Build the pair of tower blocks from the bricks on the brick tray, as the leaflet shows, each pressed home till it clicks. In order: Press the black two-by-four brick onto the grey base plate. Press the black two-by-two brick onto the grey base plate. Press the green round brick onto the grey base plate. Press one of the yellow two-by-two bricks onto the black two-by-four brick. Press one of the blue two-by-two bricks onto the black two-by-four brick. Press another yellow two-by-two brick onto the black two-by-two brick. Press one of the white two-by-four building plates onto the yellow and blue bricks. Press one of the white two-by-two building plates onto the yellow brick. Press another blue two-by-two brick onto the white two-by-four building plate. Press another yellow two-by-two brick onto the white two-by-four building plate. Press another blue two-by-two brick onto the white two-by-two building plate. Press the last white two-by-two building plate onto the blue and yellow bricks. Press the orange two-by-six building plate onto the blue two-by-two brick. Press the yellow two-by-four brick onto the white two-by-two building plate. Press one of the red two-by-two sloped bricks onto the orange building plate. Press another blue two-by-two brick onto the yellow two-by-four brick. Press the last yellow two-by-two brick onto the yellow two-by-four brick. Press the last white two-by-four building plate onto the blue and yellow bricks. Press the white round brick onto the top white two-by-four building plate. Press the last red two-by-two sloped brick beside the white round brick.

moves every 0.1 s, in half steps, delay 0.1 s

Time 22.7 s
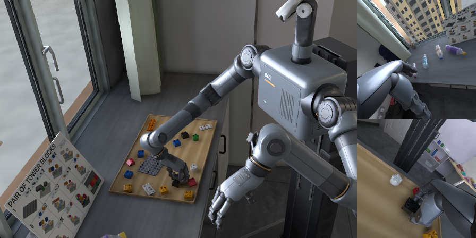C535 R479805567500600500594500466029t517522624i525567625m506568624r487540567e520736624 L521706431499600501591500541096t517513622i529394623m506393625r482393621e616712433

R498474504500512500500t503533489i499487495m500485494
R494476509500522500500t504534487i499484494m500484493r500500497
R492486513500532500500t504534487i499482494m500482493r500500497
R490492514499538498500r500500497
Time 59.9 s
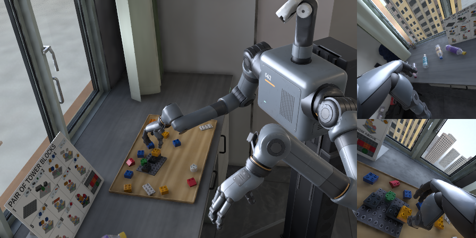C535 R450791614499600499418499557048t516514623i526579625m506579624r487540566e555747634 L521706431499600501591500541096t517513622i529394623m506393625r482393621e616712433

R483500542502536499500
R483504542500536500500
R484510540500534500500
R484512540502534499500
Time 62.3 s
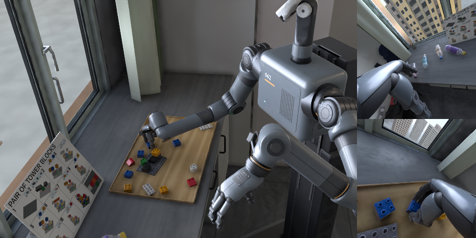C535 R444804630500600500457500590025t516524623i525566625m506567624r487541565e544748624 L521706431499600501591500541096t517513622i529394623m506393625r482393621e616712433

R505438469500482500500t504535487i499482494m500483493r500500497
R510440449502470499500r500500497
R514452436502464499500
R513466432500462500500r500500497e516498516
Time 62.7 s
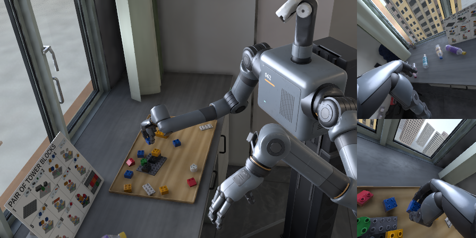C535 R446792621500600501440499580025t516525623i525566625m506567625r487541561e547749626 L521706431499600501591500541096t517513622i529394623m506393625r482393621e616712433

R512480430500462500500
R510486431500462500500
R512496430500462500500r500501498
R512504433498462501500
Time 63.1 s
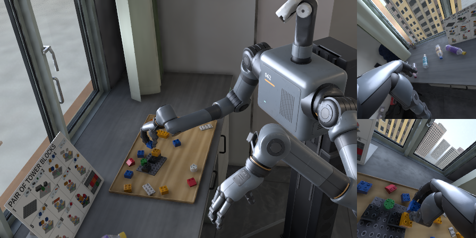C535 R448789606500600501420499560025t516525623i525566625m506567625r487541559e550748628 L521706431499600501591500541096t517513622i529394623m506393625r482393621e616712433

R511518443499468498500
R508530455499476498500r500501499
R499536481500486500500
R494534502
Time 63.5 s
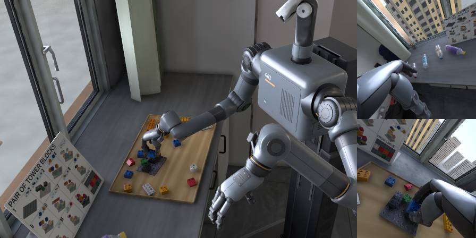C535 R450794597500600501410500544025t516525623i525566625m506567625r487542557e551748628 L521706431499600501591500541096t517513622i529394623m506393625r482393621e616712433

R496522508
hold
hold
hold
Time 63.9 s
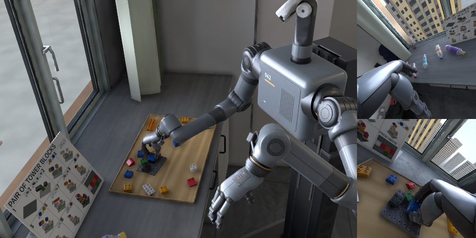C535 R449797598500600501410500544025t516525623i525566625m506567625r486542557e551748628 L521706431499600501591500541096t517513622i529394623m506393625r482393621e616712433

R503500508497500502500e505496511
R505500514495502503500e512496516
R502502513
R501504509
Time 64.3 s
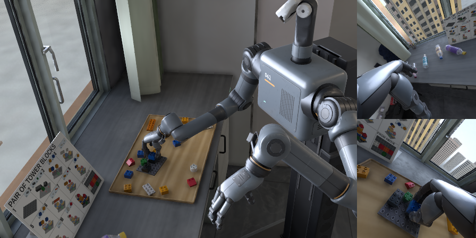C535 R450797599498600498411499545025t516525623i525566625m506567625r486542557e553748630 L521706431499600501591500541096t517513622i529394623m506393625r482393621e616712433

R499506506
R497508507
R497508507
R497506507
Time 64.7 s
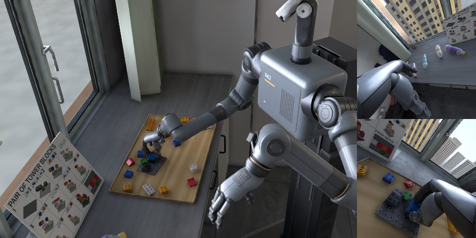C535 R449799601498600498411499545025t516525623i525566625m506567625r486542557e553748631 L521706431499600501591500541096t517513622i529394623m506393625r482393621e616712433

R498504504
hold
Rt506534487
hold
hold
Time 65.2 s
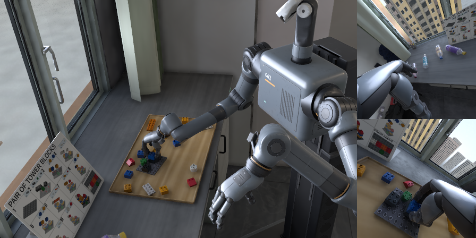C535 R449799601498600498411499545025t516525623i525566625m506567625r486542557e553748631 L521706431499600501591500541096t517513622i529394623m506393625r482393621e616712433

R502508499
R502514499
R503522500500500500500
R503526500
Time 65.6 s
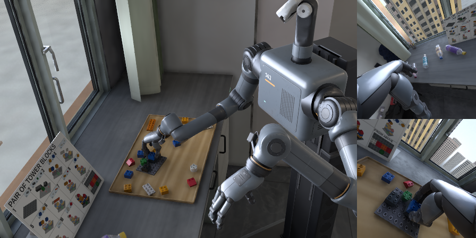C535 R449800601498600499411499545025t517525623i525567625m506567625r486542557e553748630 L521706431499600501591500541096t517513622i529394623m506393625r482393621e616712433

R504522499
hold
R503522500
Rt504534487
Rt503526492i499486496m500487495
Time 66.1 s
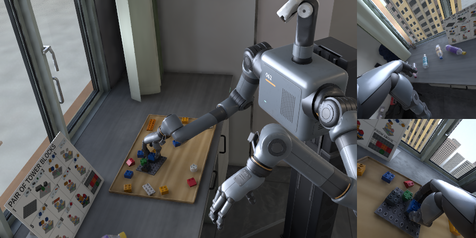C535 R449800601497600499411498545025t516525623i525567625m506567624r486542557e553748630 L521706431499600501591501541096t517513622i529394623m506393625r482393621e616712433

R503514500t501509498i500495499m500495499
R502506499t500499500i500501500m500501500
R502502499t500499500i500501500m500501500
R502498499t500499500i500502500m500501500
Rt500498500i500502500m500502500
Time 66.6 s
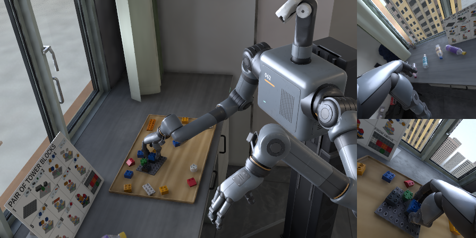C535 R449800601498600498411499545030t516522623i526569625m506569625r486542557e553748630 L521706431499600501591500541096t517513622i529394623m506393625r482393621e616712433

R499492498t500495500i501505500m500505500r500499501
R501474494500502500500t501491500i501510500m500511500r500499505
R502456486500506500500t501493500i501508500m500508500r500498506
R511458460500518500500r500499506
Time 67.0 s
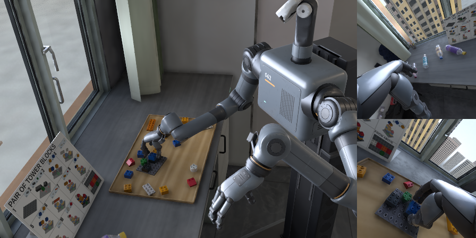C535 R449795600498600498412499547046t517515623i526578625m506578625r487541561e553748630 L521706431499600501591500541096t517513622i529394623m506393625r482393621e616712433

R519470433500530500500t500499500r500499505
R524484417500536497500e479518429
R527492413500538497500r500500502e475514422
R525500414500540497500e476512417
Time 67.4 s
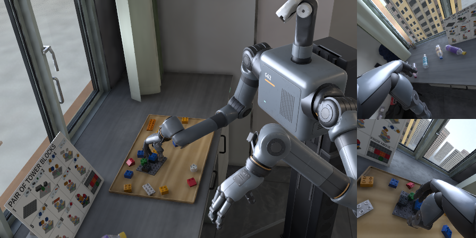C535 R454791584498600499426499567048t517514623i526579625m506579625r487540566e549752616 L521706430499600501591500541096t517513622i529394623m506393625r482393621e616712433

R524504412500540497500e470506423
R523508415500538497500e464498432
R524514417500538497500e471494428
R524518422500536497500
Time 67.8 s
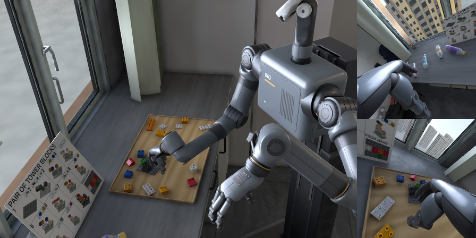C535 R459792565499600500449500586048t517514623i526579625m506579625r487540566e543752599 L521706431499600500591500541096t517513622i529394623m506393625r482393621e616712433

R521522429499530498500
R515528448500522500500
R510530466500516500500
R506520484499510498500
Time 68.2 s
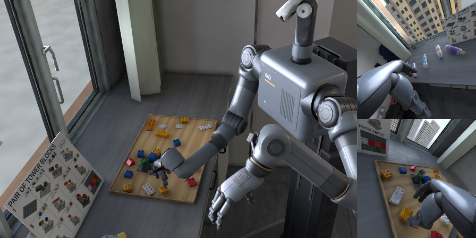C535 R463798553499600501465499594048t517514623i526579625m506579625r487540566e541750587 L521706430499600501591500541096t517513622i529394623m506393625r482393621e616712433

R501508494
hold
hold
R500512500t500503500i500497500m500497500
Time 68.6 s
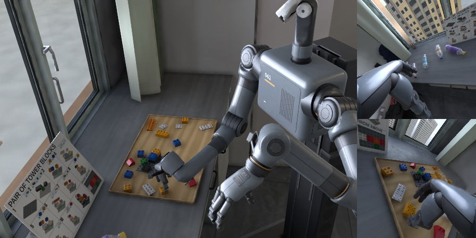C535 R463799553500600500467500594048t517514623i526579625m506579625r487540566e541750585 L521706431499600501591500541096t517513622i529394623m506393625r482393621e616712433

R498526501t500505500i499495500m500495500
R498530501t500505500i499495500m500495500
R498526501t500504500i499494500m500495500
R500520500t500504500i499494500m500495500
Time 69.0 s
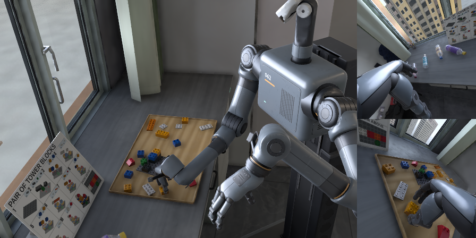C535 R463804553500600500467500594037t517519623i526573625m506573625r487540566e541750585 L521706431499600501591500541096t517513622i529394623m506393625r482393621e616712433

R500512500t500504500i499494500m500495500
R500504500t500504500i499494500m500494500
R500502500t500504500i499494500m500494500
Rt500499500i500499500m500497500
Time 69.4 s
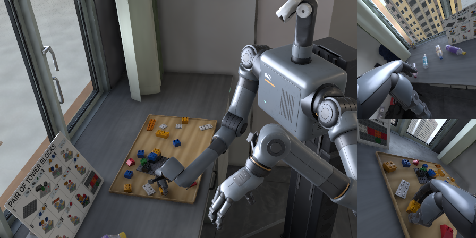C535 R463806553500600500467500594028t517521624i525566625m506567625r487540566e541750585 L521706431499600501591500541096t517513622i529394623m506393625r482393621e616712433

R500498500t501513498i499493498m500495498r500500499
R498482504500496500500t502526493i499487496m500490495r500500497
R492468513500492500500t504536487i499482494m500485493
R485466528500482500500r500500497
R477474541500472500500t504535487i498480493m500483493r500500497
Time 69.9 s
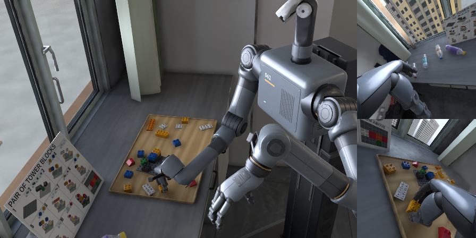C535 R462802554500600500462500593025t517524623i525566625m506566624r487540564e541751589 L521706430499600501591500541096t517513622i529394623m506393625r482393621e616712433

R470478548500466500500r500500497e498506563
R468480552501464502500r500500497e491502575
R470484551501464502500e494498575
R471486550500466500500r500501497e497496568
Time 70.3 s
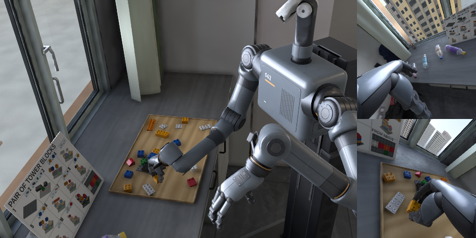C535 R455797565500600500440500580025t516524623i525566625m506566625r487540560e540751603 L521706431499600501591500541096t517513622i529394623m506393625r482393621e616712433

R471486550500466500500
R470488551500464500500
R469490549500464500500r500501499
R472494547498468501500
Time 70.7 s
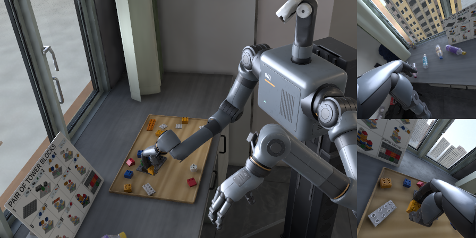C535 R449795576500600500421500562025t516524623i525566625m506566625r487541557e540749616 L521706431499600501591500541096t517513622i529394623m506393625r482393621e616712433

R476496542498472501500
R480502534501476502500
R483510524501486502500
R489518520500494500500
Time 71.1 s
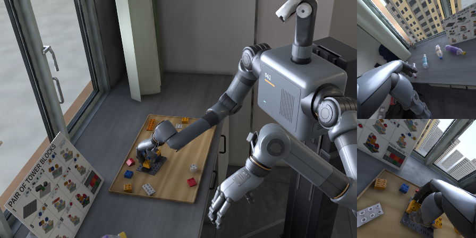C535 R444794584500600500411500545025t516524623i525566625m506566625r487542557e540747624 L521706431499600501591500541096t517513622i529394623m506393625r482393621e616712433

R495514511
hold
hold
hold
